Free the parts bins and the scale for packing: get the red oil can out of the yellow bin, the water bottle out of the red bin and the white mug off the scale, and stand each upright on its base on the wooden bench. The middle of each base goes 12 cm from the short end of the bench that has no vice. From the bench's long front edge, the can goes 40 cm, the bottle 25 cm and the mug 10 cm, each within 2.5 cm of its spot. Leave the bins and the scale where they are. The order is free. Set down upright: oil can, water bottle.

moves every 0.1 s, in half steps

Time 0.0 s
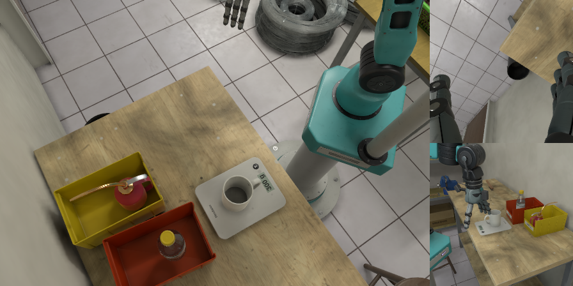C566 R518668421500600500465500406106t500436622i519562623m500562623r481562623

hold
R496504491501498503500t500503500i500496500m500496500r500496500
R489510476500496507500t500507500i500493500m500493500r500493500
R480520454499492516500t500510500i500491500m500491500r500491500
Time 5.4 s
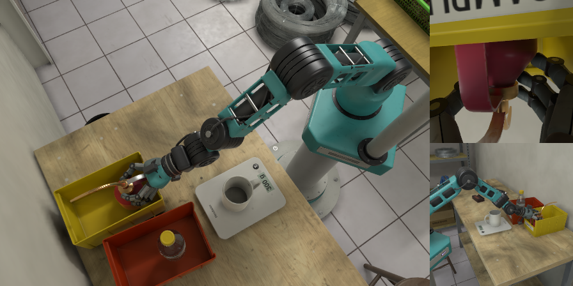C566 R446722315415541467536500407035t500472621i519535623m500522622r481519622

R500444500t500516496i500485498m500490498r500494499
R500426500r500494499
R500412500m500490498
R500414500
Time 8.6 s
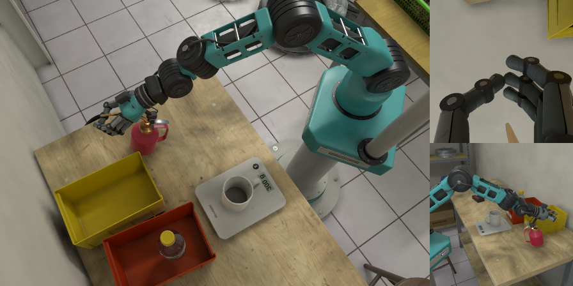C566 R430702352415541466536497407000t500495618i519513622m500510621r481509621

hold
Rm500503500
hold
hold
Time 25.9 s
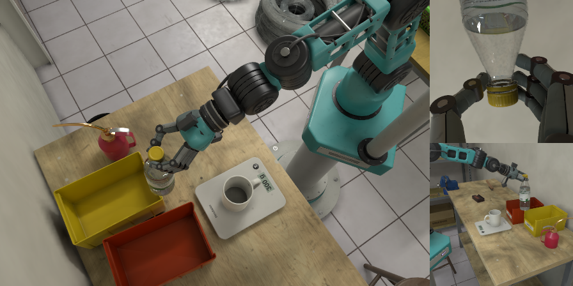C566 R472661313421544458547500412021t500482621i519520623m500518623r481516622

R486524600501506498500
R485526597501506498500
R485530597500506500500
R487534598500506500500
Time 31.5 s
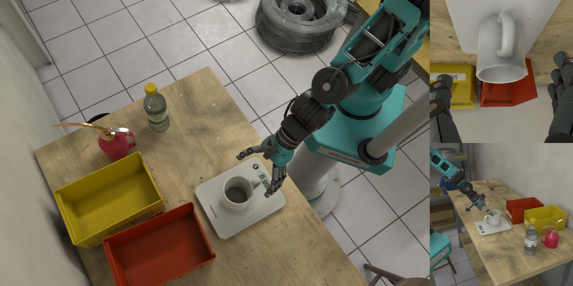C566 R529712322456582463563499423105t500439622i519558623m500559623r481559623

R491508492
R480518483
R467530474
R461540468i500499500m500499500r500499500
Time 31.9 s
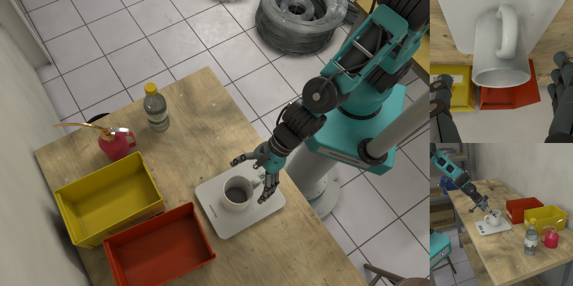C566 R524717318456582463563500423105t500439622i519558623m500559623r481559623

R464544470t500502500i500501500m500501500r500501500
R472540477t500504502i500498501m500498501r500498501
R481532485t500500499i500499500m500499500r500499500
R488524490t500502499i500496500m500496500r500496500
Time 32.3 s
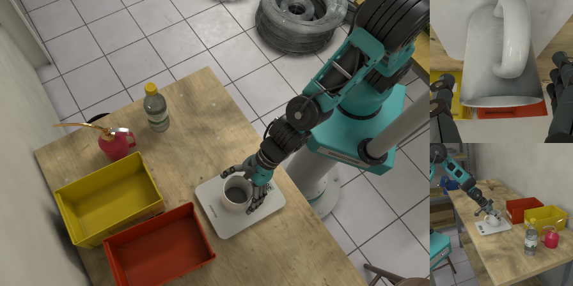C566 R519725314456582463563500423101t500441623i519557624m500558624r481557624

R494512494t500502498m500497499r500497499
Rt500503500i500500499m500499500r500500499
Rt500507502i500497501m500498501r500497501
Rt500500499i500499500m500499500r500499500
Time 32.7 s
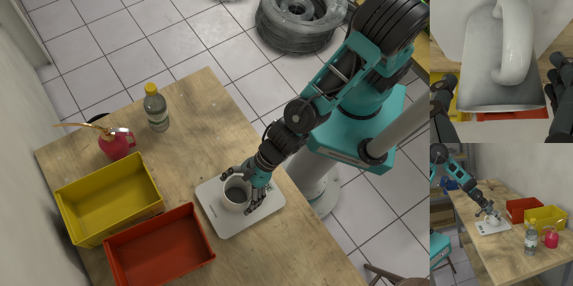C566 R518726313456582463563500423095t500445623i519554624m500555624r481554624

Rt500502500i500496500m500496500r500495500
Rt500504499i500494499m500493499r500493499
Rt500508499i500491499m500491499r500491499
Rt500510500i500490500m500490500r500490500
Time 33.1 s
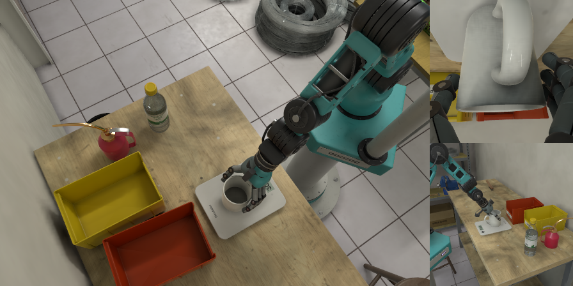C566 R518726313456582463563500423084t500449622i519547623m500548623r481547623

Rt500509500i500489500m500490500r500490500
Rt500507500i500495500m500495500r500494500
Rt500494500i500495500m500501500r500495500
Rt500503501i500497500m500497500r500497500
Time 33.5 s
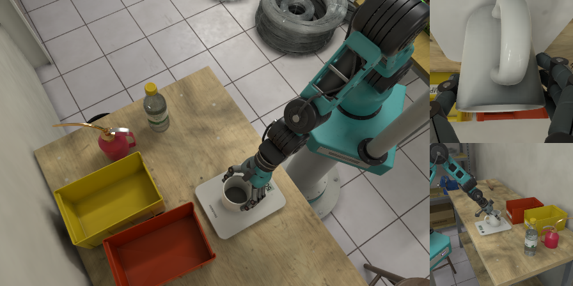C566 R518726313456582463563500423077t500451622i519540623m500543623r481539623

Rt500512501i500494500m500493500r500494500
R500498500t500522500i500493500m500490500r500493500
R500486500t500519500i500492500r500492500
R498472499t500521498i500488499m500487499r500488499
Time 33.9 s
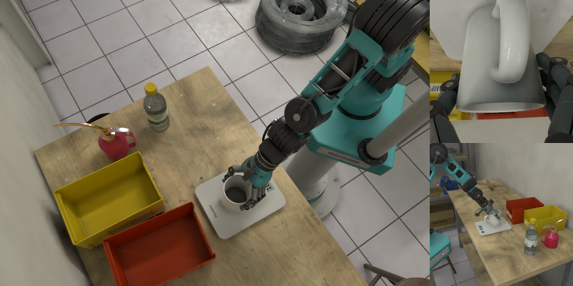C566 R518724313456582463563500423073t500454622i519539623m500542623r481539623

R500464500m500486499
R500462500
R500474500
hold
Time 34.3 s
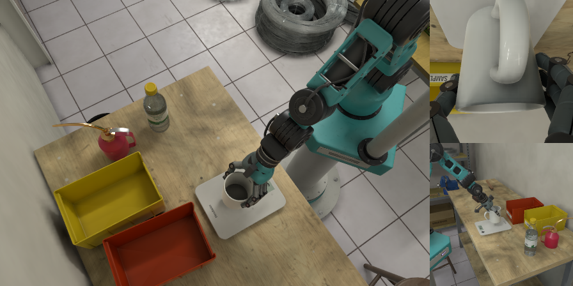C566 R518718313456582463563500423072t500454622i519539623m500541623r481538623

hold
hold
R498488511
R493476526
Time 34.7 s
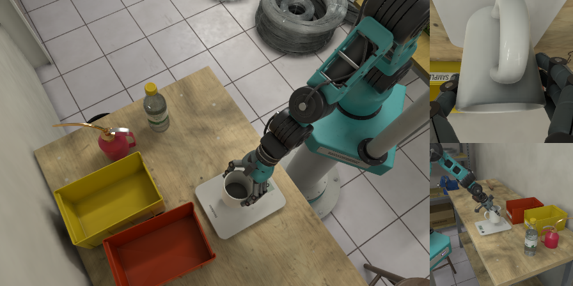C566 R518717315456582463563500423072t500454622i519539623m500541623r481538623

R483476553500502500500
R476482575500506500500
R469492594500508500500
R467498600501508498500
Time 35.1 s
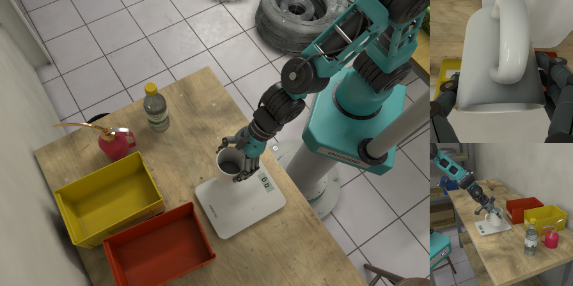C566 R513714328454582465561500420072t500454622i519539623m500541623r481538623

R465504606501510498500
R468504603500510500500
R467506604500510500500
R468508603501510498500
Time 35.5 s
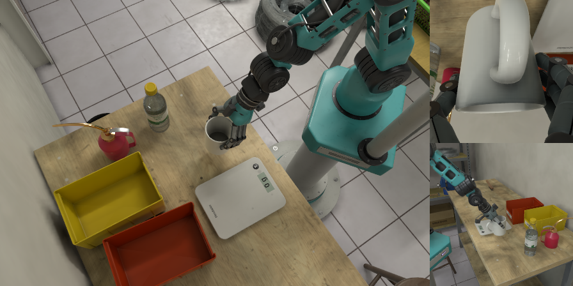C566 R505715354452582469554499416072t500454622i519539623m500541623r481538623

R468510603501510498500
R465512603500508500500
R466516602500508500500
R467520600501510498500
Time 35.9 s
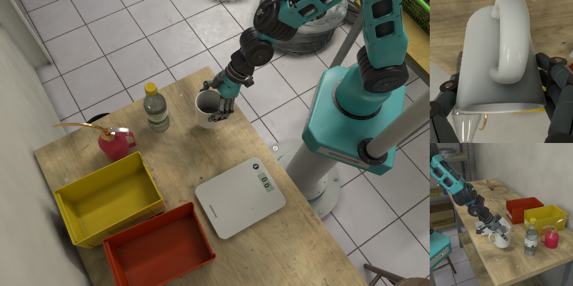C566 R498718377451582472548499413072t500454622i519539623m500541623r481538623

R469530594501510498500
R472538584500508500500
R483542553500506500500
R491540525
